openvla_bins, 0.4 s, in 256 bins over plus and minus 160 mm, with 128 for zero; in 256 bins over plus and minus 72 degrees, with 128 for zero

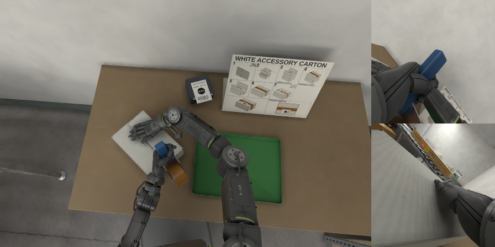R -164 53 1038, -27 33 90, -92 20 -35, 27, tips 46 87 62, 23 122 79, 4 131 83, -15 122 81, -34 103 71. L -35 85 791, 84 -54 2, 53 81 -24, 0, tips 26 -57 86, 17 -41 99, 4 -24 70, -7 -20 70, -18 -28 72. Base. Camera 1066, 0 -32 -95

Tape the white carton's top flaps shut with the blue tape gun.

128 128 128 128 128 128 38 128 128 129 128 127 129 128 127 130 128 127 129 128 128 127 128 127 128 128 128 128 0 128 128 128 128 128 128 128 128 128 128 128 128 128 128 128 128 128 128
